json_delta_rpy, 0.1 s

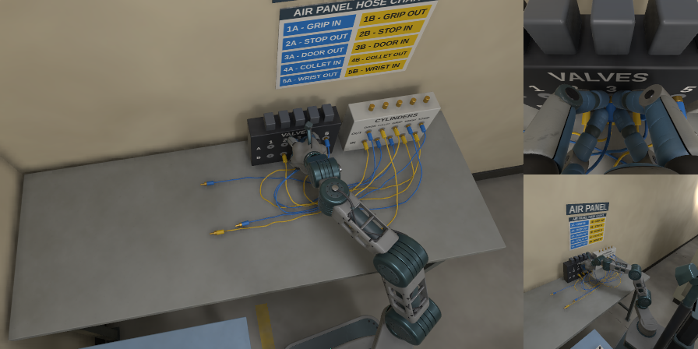R 755 -11 134, 73 -11 -68, -58 -63 -52, 14, tips 0 -16 158, 16 0 157, 0 17 158, -17 0 158. Base. Camera 176 332 1226, 43 -16 -89, -33 -94 1

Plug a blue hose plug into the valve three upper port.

{"arm": {"position": {"x": 1.1, "y": 0.1, "z": -0.4}, "grip": 0.00}}
